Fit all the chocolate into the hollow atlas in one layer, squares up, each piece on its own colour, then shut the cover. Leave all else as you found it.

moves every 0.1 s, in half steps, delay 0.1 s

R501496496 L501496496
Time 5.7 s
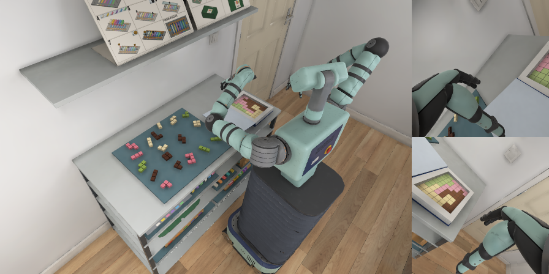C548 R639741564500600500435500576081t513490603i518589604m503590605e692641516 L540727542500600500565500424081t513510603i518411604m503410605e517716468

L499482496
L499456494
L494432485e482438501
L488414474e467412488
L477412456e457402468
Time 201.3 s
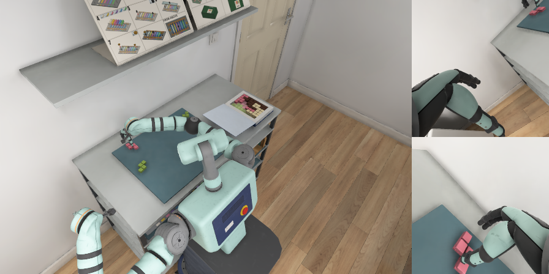C548 R400771484501600500428501570061t513502604i518576606m503576605e493735483 L398738352501600501580500440081t513510603i518411604m503410605e434736282

hold
hold
hold
R496496489502500500500
hold
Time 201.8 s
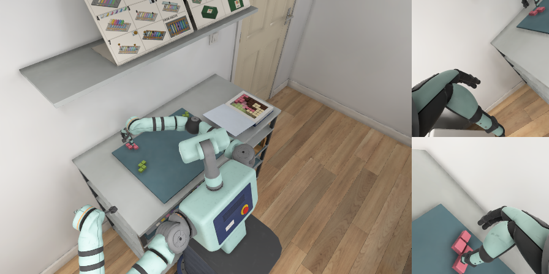C548 R402771486500600500428500570061t513502604i518576606m503576605e493735483 L400737353500600500580500440081t513510603i518411604m503410605e434737282

hold
hold
hold
R502496498
R503504496t500505500i500497500m500496500
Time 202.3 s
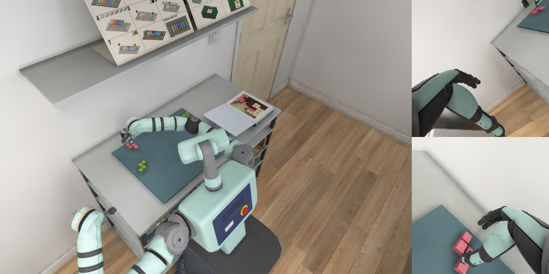C548 R402771486500600500428500570061t513502604i518576606m503576605e493735483 L400737354500600500580500440081t513510603i518411604m503410605e434737282

R501522496i500496500m500495500
R501532496t500505500i500496500m500495500
R502528498t500501500i500501500m500499500
R504522501t500505500i500498500m500498500
R504512501t500502500
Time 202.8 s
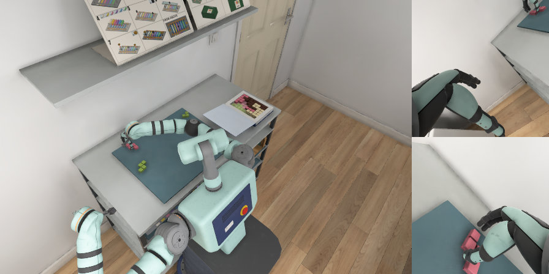C548 R401778485500600500428500570052t513508605i518573606m503571605e493739483 L400737354500600500580500440081t513510603i518411604m503410605e434736282

R504504499t500503500
R504500499t500499500
R504498501i500499500
Rt500501500m500498500
Rt500505500i500495500m500495500
Rm500495500
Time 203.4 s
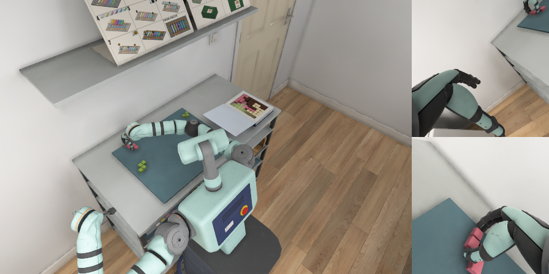C548 R401779485500600500428500570046t513510605i518569606m503568605e493740483 L400737354500600500580500440081t513510603i518411604m503410605e434737282

Rt500505500i500495500m500495500
Rt500499500i500495500m500499500
Rt500501500i500499500
Rt500505499i500498499m500498499
Rt500507499
hold
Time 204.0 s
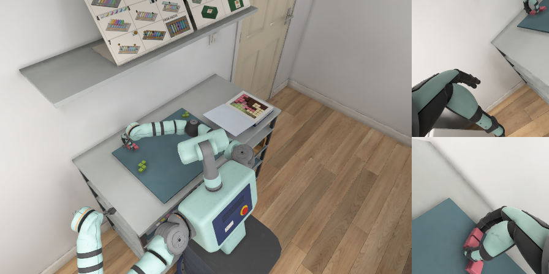C548 R401779485500600500428500570040t513512604i518565605m503565605e493740483 L400737354500600500580500440081t513510603i518411604m503410605e434737282

Ri500497500m500498500
hold
hold
hold
R506472501
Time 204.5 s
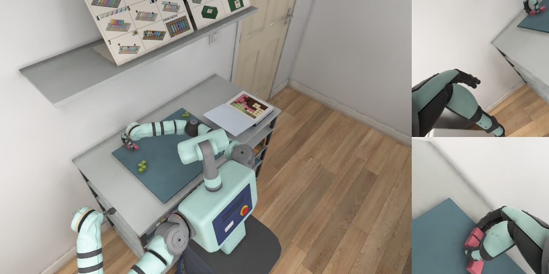C548 R401779485500600500428500570040t513513604i518565605m503565605e493740483 L400737354500600500580500440081t513510603i518411604m503410605e434737282

R511448506500502500500
R534440524502510500500
R559446545502518500500
R575462557502524502500
R582478565502526502500
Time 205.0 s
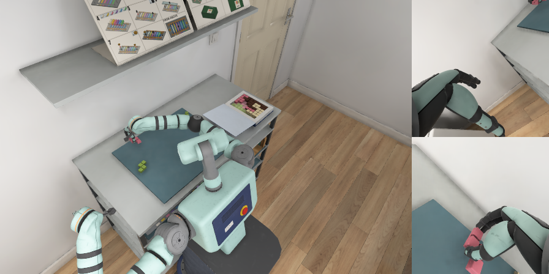C548 R412767494499600501437498578040t513513604i518565605m503565606e501734492 L400737353500600500580500440081t513510603i518411604m503410605e434736282

R586488567502526500500e563486549
R586494565502528500500
R586496565502528500500
R586498567502528498500
R586498567502526498500
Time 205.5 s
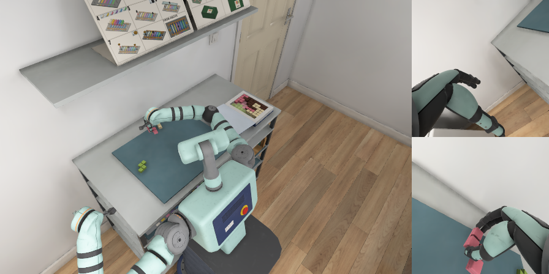C548 R436766512498600504459496591040t513513604i518565605m503565606e520731504 L400737353500600500580500440081t513510603i518411604m503410605e434737281

R584498565504526501500
R584498565504528501500
R586496565502528498500
R584496565502526498500
R584498565502526498500
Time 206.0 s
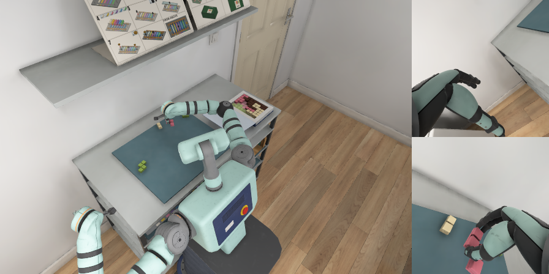C548 R459765530499600507483493598040t513513604i518565605m503565606e539729510 L400737354500600500580500440081t513510603i518411604m503410605e434737281

R584498565502528498500
R582498565504528501500
R582498565504526501500
R584496565504526499500
R582496565504526499500
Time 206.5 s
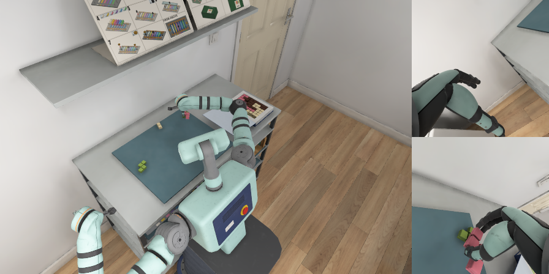C548 R480766546501600510507490599040t513513604i518565605m503565606e554727511 L400737354500600500580500440081t513510603i518411604m503410605e434737281

R582498565502526498500
R582498565502526498500
R583496563504528499500
R583496563504528499500
R582498565502526498500
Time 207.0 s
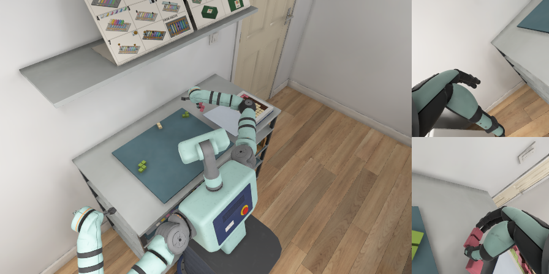C548 R505766566505599512534487593040t513513604i518565605m503565606e565727509 L400737354500600500580500440081t513510603i518411604m503410605e434736281

R582496565504526499500t501504500m500497499
R581496562504526499500
R581498562503526496500
R581500562503526496500
R575502559504524499500
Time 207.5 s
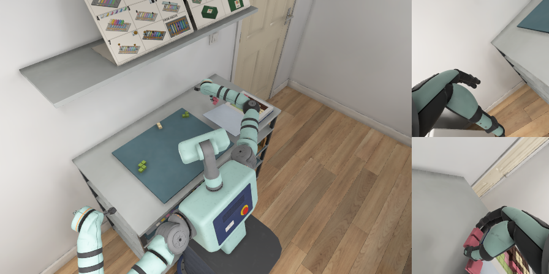C548 R526766582509599512554485583040t514512605i518565605m503565605e567728509 L400737354500600500580500440081t513510603i518411604m503410605e434736281

R568504552504522499500
R549510537502516498500
R529516521502510498500e483506503
R513510508
hold
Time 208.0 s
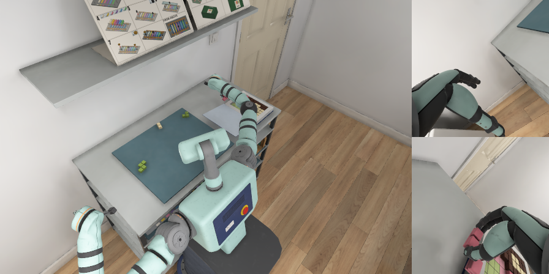C548 R540770593512599512566483573040t514512605i518565605m503565605e564730510 L400737354500600500580500440081t513510603i518411604m503410605e434737282

R500496498
hold
B499500500
B492496500
B479490500
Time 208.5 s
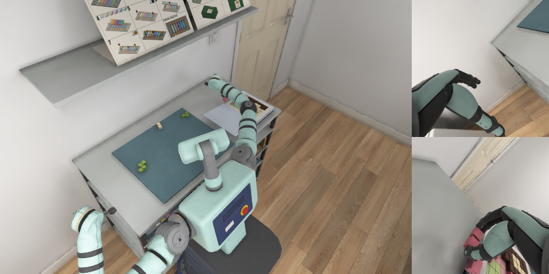C548 R540770593513598512566482573040t514512605i518565605m503565605e566730510 L401737354500600500580500440081t513510603i518411604m503410605e436737281

B465484501
B456479501
B453477500
B455479500
Rt499505500m500498500 B463483500
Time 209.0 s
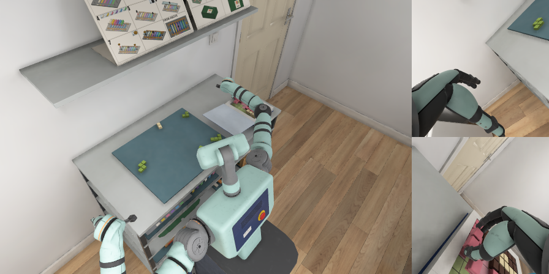C548 R566769585512599512566483573040t514512605i518565605m503565605e590730502 L428736345499600500580501440081t513510603i518411604m503410605e460737273

B476488500
B490495500
hold
hold
hold
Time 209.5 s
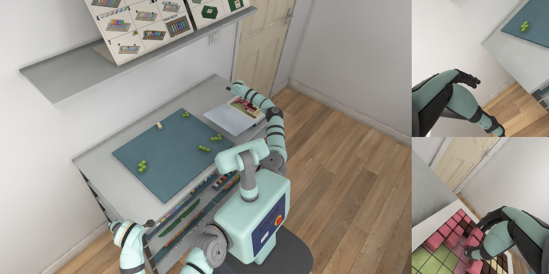C548 R571770584513598512566483573040t513512605i518565605m503565605e595730500 L432737344500600500580500440081t513510603i518411604m503410605e466737272

hold
hold
hold
hold
hold
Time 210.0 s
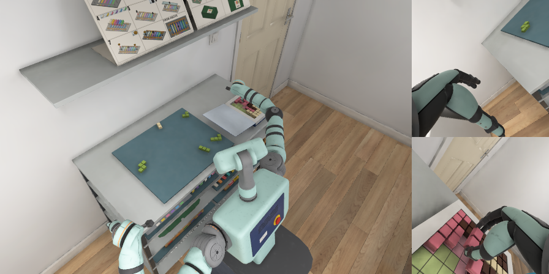C548 R572770583512598512566483573040t513512605i518565605m503565605e596730500 L433737343500600500580500440081t513510603i518411604m503410605e466737271

hold
R502502498
R500510498498500500500
R498516498
R500516498
